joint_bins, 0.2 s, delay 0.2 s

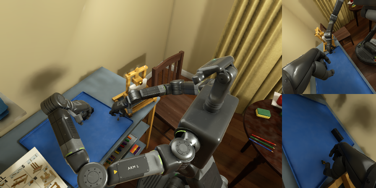R joints 49 21 -67 88 33 -60 31, 508 -6 44, 0 1 -100, 86 52 0, 12, tips 17 27 106, 18 64 107, 6 44 74, -10 41 66, -21 39 60. L joints 96 58 -77 80 123 -91 -60, 463 291 358, 0 0 -100, -1 100 0, 12, tips 15 -28 125, 16 -67 125, 7 -43 74, -10 -41 66, -22 -39 59. Torso joints 357. Base. Camera -33 641 1137, 35 -60 -72, -82 -56 7

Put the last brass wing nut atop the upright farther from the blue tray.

128 128 128 128 128 128 128 30 128 128 128 128 128 128 127 128 128 128 129 128 128 128 128 128 128 128 128 128 128 128 32 128 128 128 128 128 128 128 128 128 128 128 128 128 128 128 128 128 128 128
